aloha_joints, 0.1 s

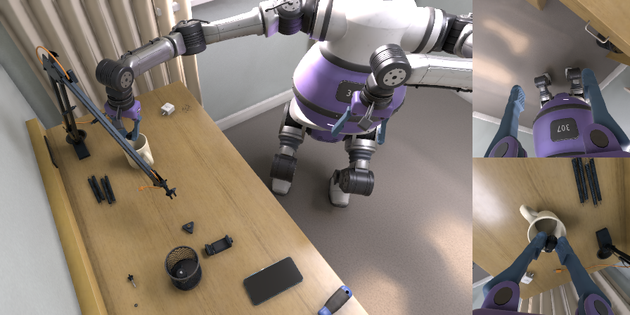R joints 65 67 -46 60 68 -98 -18, 501 -663 135, 8 -7 -99, 7 -99 8, 17. L joints 106 8 -89 87 -74 94 -101, 445 -21 237, 0 0 -100, 0 -100 0, 100. Torso joints 107. Camera 1041 -210 838, -59 -13 -79, -22 97 0
[1.857, 0.148, -1.555, 1.518, -1.291, 1.642, -1.758, 1.00, 1.139, 1.175, -0.809, 1.048, 1.191, -1.702, -0.309, 0.17, 0.107]

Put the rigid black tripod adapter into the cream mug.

[1.856, 0.147, -1.555, 1.517, -1.291, 1.642, -1.758, 1.00, 1.111, 1.176, -0.808, 1.047, 1.198, -1.676, -0.308, 0.01, 0.107]
